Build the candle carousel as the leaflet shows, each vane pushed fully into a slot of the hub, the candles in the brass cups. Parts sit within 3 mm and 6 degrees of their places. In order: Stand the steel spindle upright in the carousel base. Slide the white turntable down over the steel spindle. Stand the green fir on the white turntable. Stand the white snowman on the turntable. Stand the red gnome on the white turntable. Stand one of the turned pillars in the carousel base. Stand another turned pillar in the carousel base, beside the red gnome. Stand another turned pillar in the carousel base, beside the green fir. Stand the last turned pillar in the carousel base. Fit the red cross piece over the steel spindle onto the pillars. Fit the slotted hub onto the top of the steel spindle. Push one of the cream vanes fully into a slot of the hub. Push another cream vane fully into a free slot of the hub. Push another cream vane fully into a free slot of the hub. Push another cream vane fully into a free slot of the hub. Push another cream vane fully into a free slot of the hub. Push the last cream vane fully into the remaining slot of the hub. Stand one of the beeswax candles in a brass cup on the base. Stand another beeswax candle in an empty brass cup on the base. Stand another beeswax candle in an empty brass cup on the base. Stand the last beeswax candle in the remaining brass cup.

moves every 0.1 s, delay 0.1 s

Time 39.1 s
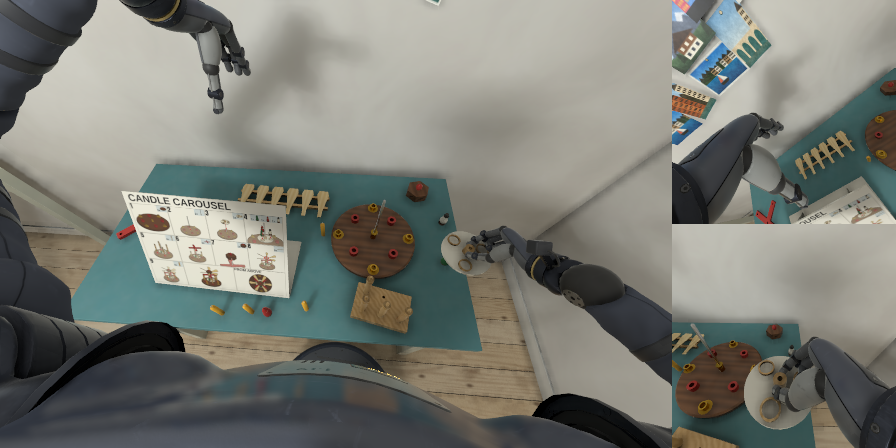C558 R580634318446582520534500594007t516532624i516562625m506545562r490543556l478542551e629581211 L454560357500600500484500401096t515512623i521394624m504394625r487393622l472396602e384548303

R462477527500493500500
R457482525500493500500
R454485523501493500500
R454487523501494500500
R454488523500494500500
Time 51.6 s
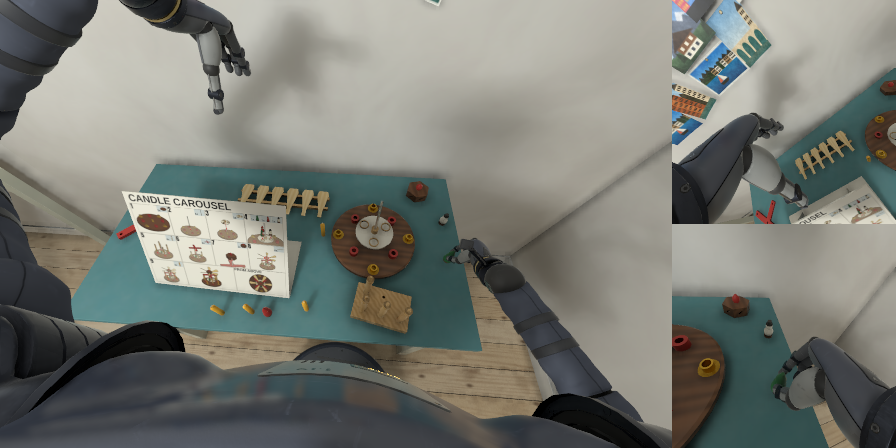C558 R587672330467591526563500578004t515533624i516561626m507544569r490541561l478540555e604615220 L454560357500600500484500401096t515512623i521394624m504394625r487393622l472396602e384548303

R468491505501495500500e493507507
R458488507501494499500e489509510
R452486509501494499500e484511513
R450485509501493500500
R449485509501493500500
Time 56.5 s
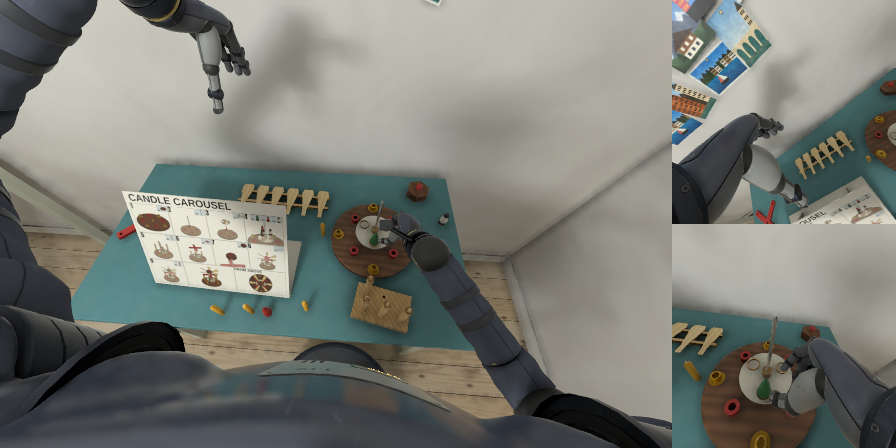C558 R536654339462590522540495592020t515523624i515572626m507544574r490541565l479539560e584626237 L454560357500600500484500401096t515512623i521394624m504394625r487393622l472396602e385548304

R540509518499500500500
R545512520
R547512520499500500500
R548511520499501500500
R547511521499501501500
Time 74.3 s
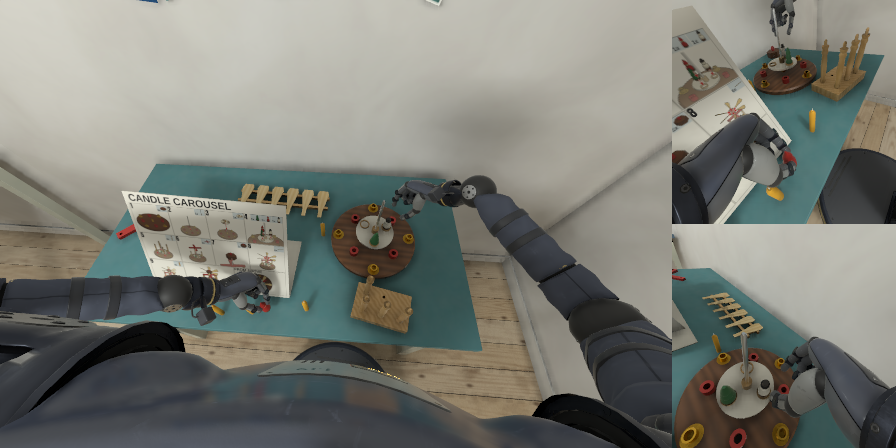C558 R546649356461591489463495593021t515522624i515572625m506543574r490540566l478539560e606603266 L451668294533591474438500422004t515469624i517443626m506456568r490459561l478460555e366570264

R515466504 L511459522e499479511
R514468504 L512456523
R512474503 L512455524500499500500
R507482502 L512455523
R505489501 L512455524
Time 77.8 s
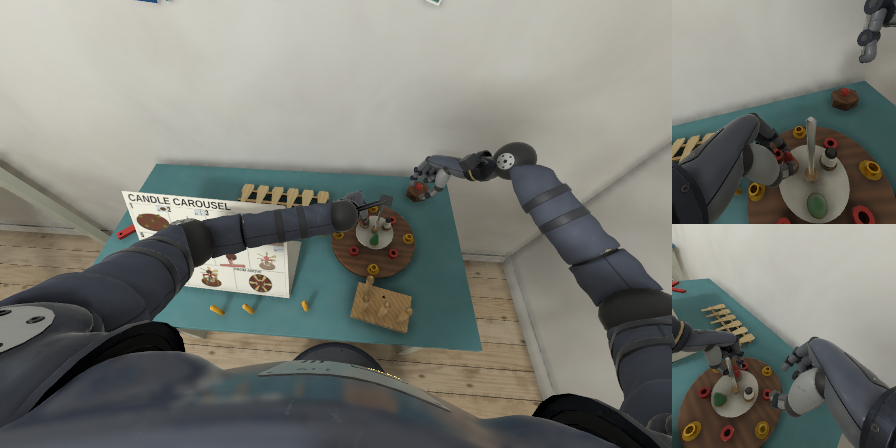C558 R555630359461591489463495593021t515522624i515572625m506543574r490540566l478539560e611596268 L522660357540592505511501401004t515469624i517443626m506456568r490459561l478460555e429606305

hold
hold
L499500500500500501500
L499500501500499502500
hold
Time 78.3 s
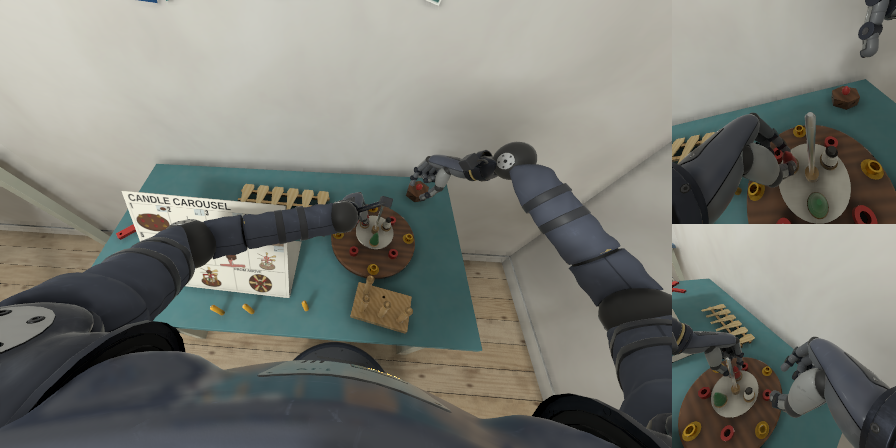C558 R555630359461591489463495593021t515522624i515572625m506543574r490540566l478539560e612596268 L522661357539592505512501401004t515469624i517443626m506456568r490459561l478460555e429606305

L500502500
L499504500
L499506499
hold
hold
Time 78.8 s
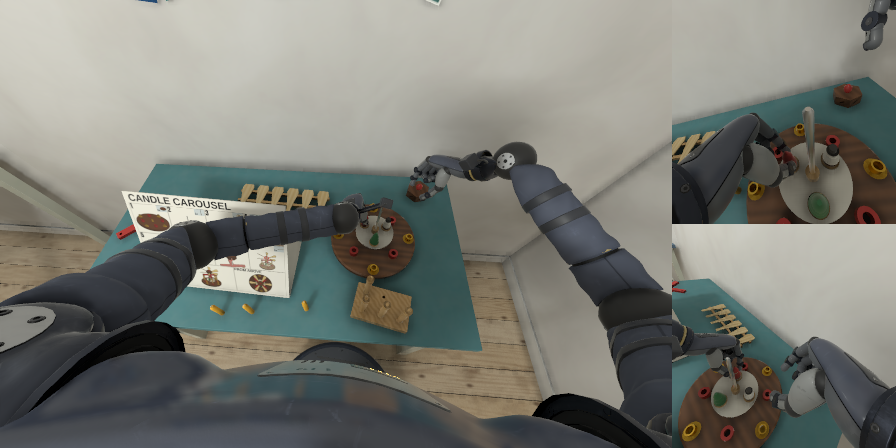C558 R555630359461591489463495593021t515522624i515572625m506543574r490540566l478539560e611596268 L522662357538592506512501401004t515469624i517443626m506456568r490459561l478460555e430606304

L500500501
hold
hold
L500500500
L500501500500501499500
hold
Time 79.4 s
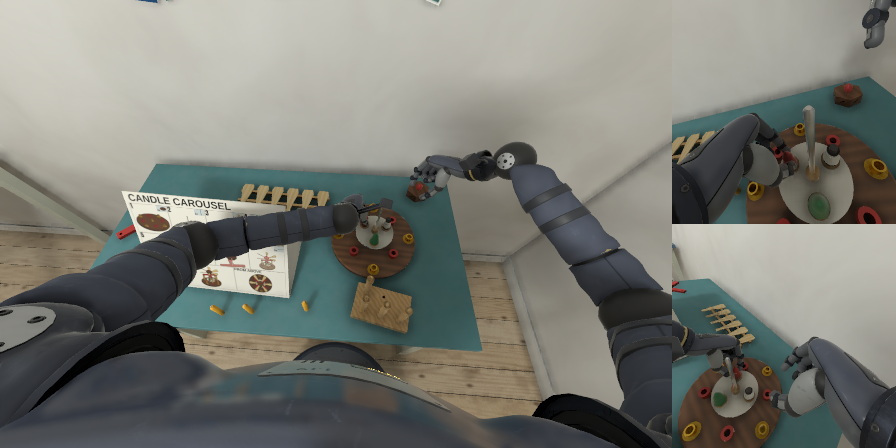C558 R555630359461591489463495593021t515522624i515572625m506543574r490540566l478539560e611596268 L522663357538592506512501401004t515469624i517443626m506456568r490459561l478460555e430607304

hold
L500500500
hold
L500500500
hold
Lt501497499i500503499
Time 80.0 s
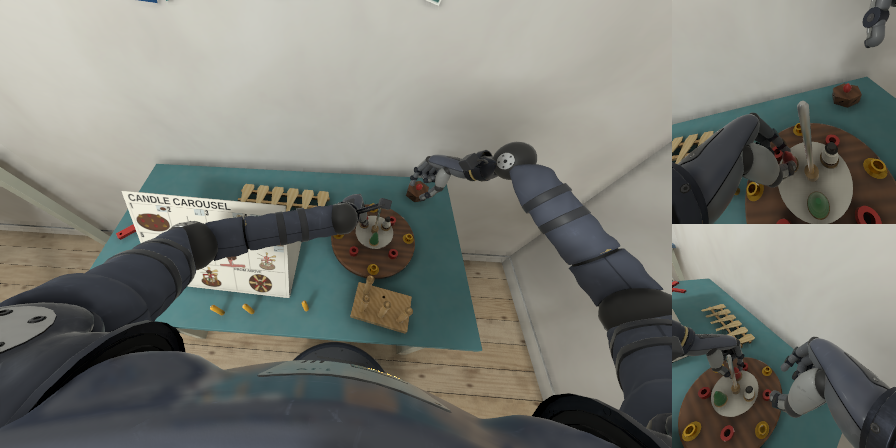C558 R555630359460591489463495593021t515522624i515572625m506543574r490540566l478539560e611596268 L522663357539592505511501401004t515469624i517443626m506456568r490459561l478460555e430607304

Lt500499500i500501500
Lt500501500i500499500
Lt500503500i500498500
Lt500504500i500496500
Lt500504500i499494500
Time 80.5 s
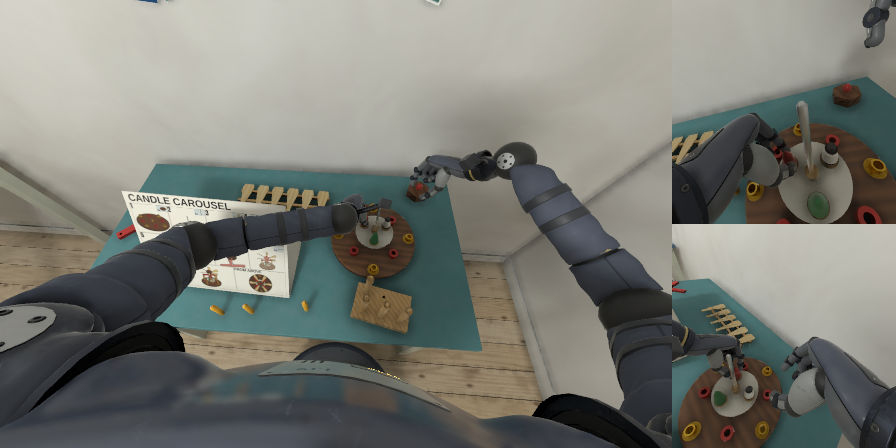C558 R555630359461591489463495593021t515522624i515572625m506543574r490540566l478539560e611596268 L522663357539592505511501401006t515470625i516442626m506456568r490459561l478460555e430607304

Lt500509500i499487500m500500502r500500502l500500502
Lt500505500m500501504
Ll500500503
Lm500500503r500500502
Lm500500502
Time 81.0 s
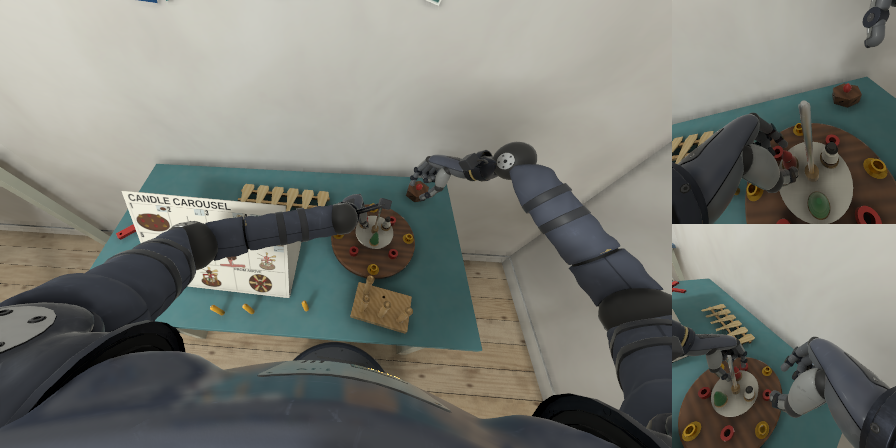C558 R555630359461591489463495593021t515522624i515572625m506543574r490540566l478539560e611596268 L522663357539592505511501401020t515478625i515429626m506457572r490459562l478460557e430607304

Lr500500502l501500501
Lr500500502
hold
Lm500499501r500501501l500501501
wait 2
L498495500
L495489499
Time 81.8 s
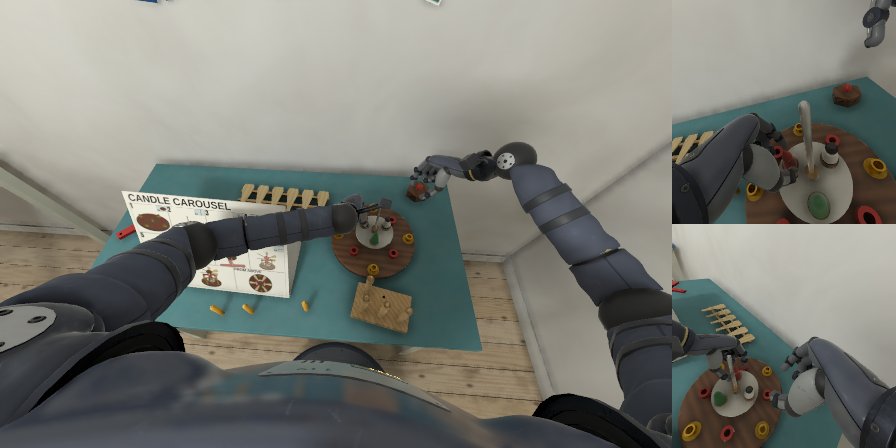C558 R555630359461591489463495593021t515522624i515572625m506543574r490540566l478539560e611596268 L522663357539592505511501401021t515478625i515428626m506456574r490460566l479461560e430607304

L492481499
L490477499e487490505
L491480499
L494486499
hold
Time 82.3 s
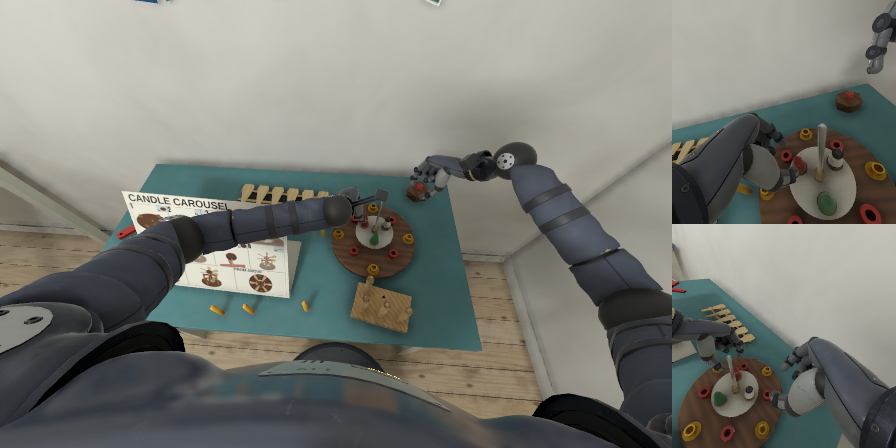C558 R555630359461591489463495593021t515522624i515572625m506543574r490540566l478539560e612596268 L518654357539592505511501401021t515478625i515428626m506456574r490460566l479461560e424603306

R500500500 L499498500
hold
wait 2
Lt500503501i500496501m500500504
Lt499514502i502486502m499497521
Lt500525500i505474500m498475542
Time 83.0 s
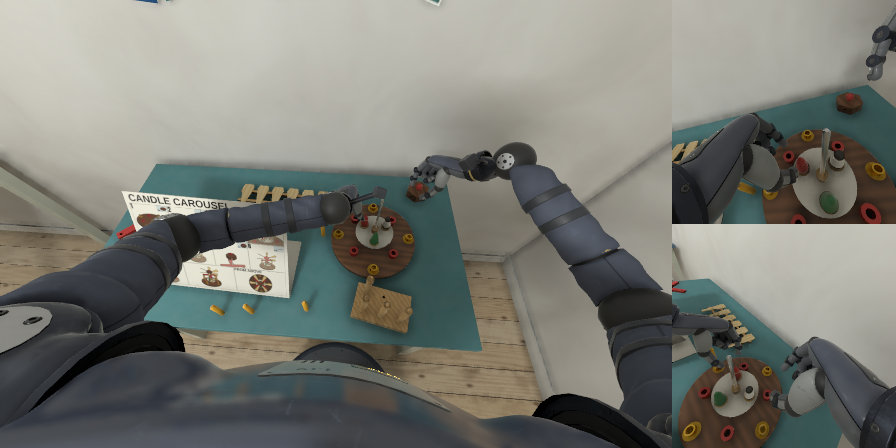C558 R555630359461591489463495593021t515522624i515572625m506543574r490540566l478539560e611596268 L517652357539592505511501401022t515479625i515427626m506456575r490460566l479461560e423603306

Lt500528498i506474498m499445544
Lt500521496i506482496m501448526
Lt500511498m502464507
Lt500503499m501484500
hold
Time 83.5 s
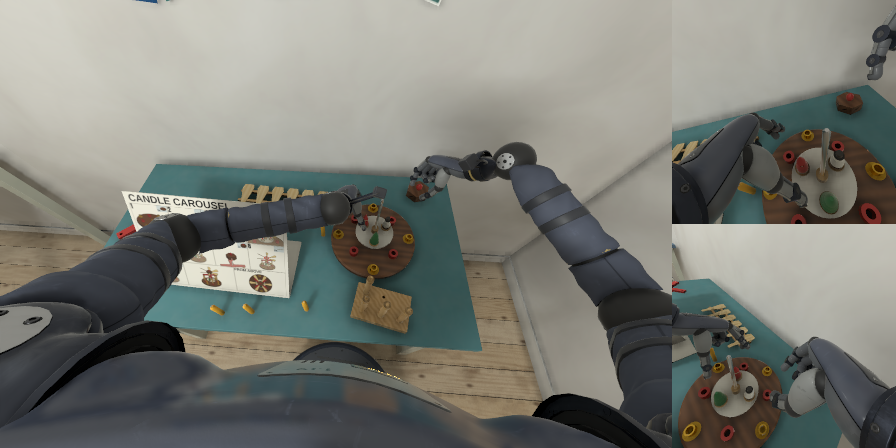C558 R555630359461591489463495593021t515522624i515572625m506543574r490540566l478539560e611596268 L517652357539592505511501401096t515511623i523398626m506401626r490460566l479461560e423603306

hold
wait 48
L500500499t500498501i501498500m500501500
R504501498 L500499497500501501500t500486502i501506500m500509500
R510502495 L500497494501503501500t500484502i500510500m500512500
R518503491 L500494488501507502500t500488501i500511500m500511500
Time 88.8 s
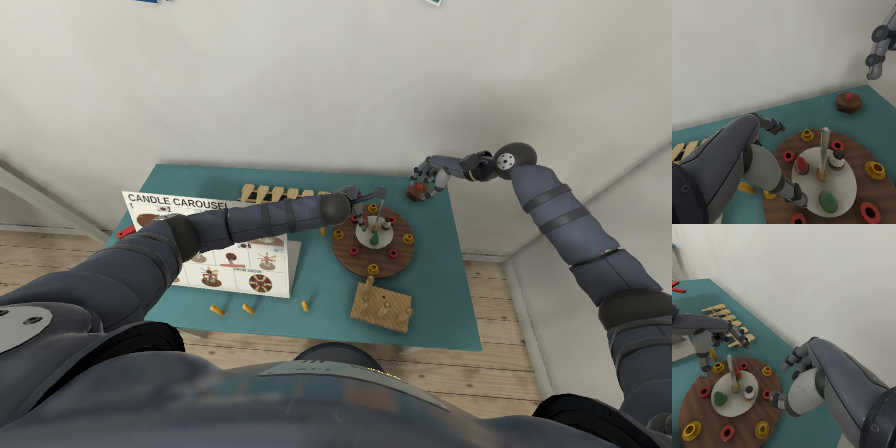C558 R555630358461591489463495593021t515522624i515572625m506543574r490540566l478539560e612596267 L517652356538592505511501401096t515509624i524400626m506396626r490460566l479461560e423603306

R527505486 L500492482501511503500i500510500m500511500
R536507482 L501489477502514504500t500499498i500510500m500511500
R542508479 L500487474503516505500t500499498i500510500m500512500e487488505
R544508478 L500486472503517505500t500493499i500510500m500512500
R545509478 L500487472503518505500t500490500i500511500m500512500
